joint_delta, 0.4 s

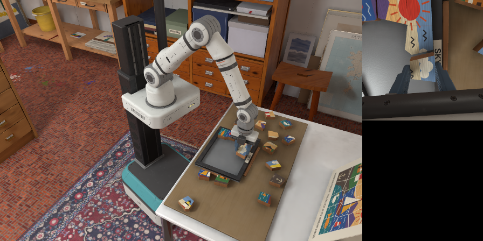R joints -8 39 111 0 31 80, 553 66 73, -1 0 -100, 95 30 -1, 43. Torso joints 479. Base. Camera 1089 -761 1078, -58 50 -65, 68 73 -4

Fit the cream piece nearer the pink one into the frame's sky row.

R500510499500490500489 B500500500
